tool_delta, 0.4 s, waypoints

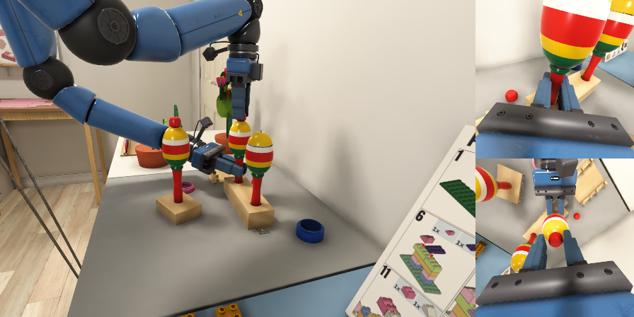R 11 114 638, 0 100 0, 27 0 96, 32. L 17 262 638, 89 19 -41, -42 0 -91, 18. Base. Camera 339, 1 34 94, 100 -4 0

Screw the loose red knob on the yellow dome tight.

R500500501500500391500 L499500500500500500482
